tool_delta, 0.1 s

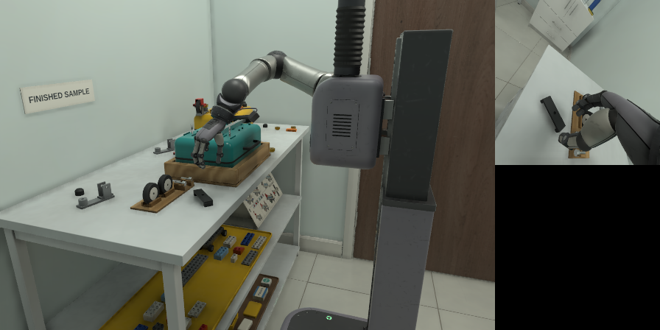R -105 292 932, -2 100 5, -76 2 -65, 42, tips 12 13 105, 20 67 105, 6 67 106, -8 34 55. Base. Camera 1153, 0 31 95, 100 1 0

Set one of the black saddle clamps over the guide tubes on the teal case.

R509534531499505525501t500500500i500500500m500500500r500500500 B500500500
